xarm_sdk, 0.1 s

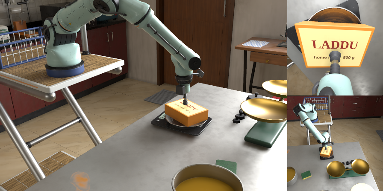R 797 110 879, 7 3 -100, 100 -5 7, 40. Camera 1347 -865 1390, -57 72 -39, 79 61 -3
arm.set_servo_cartesian([797.4, 110.1, 878.8, 176.2, -1.7, 87.4])
arm.set_gripper_position(850)

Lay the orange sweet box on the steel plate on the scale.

arm.set_servo_cartesian([788.7, 106.1, 908.6, 169.2, -5.6, 87.8])
